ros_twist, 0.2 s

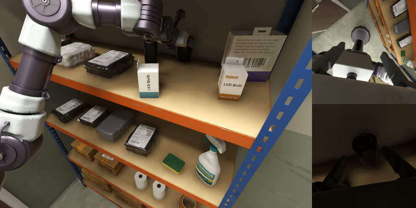R 356 -799 1458, 63 -63 -46, -71 -70 0, 100. L 309 -19 1539, 0 0 -100, 0 -100 0, 104. Camera -292 -492 1686, 76 -22 -62, -29 -96 -2

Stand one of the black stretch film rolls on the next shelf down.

right_twist: {linear: {x: 0.048, y: -0.084, z: -0.057}, angular: {x: 0.00, y: 0.00, z: 0.00}}
right_gripper: {position: 0.100}
left_twist: {linear: {x: 0.000, y: 0.000, z: 0.000}, angular: {x: 0.00, y: 0.00, z: 0.00}}
left_gripper: {position: 0.104}
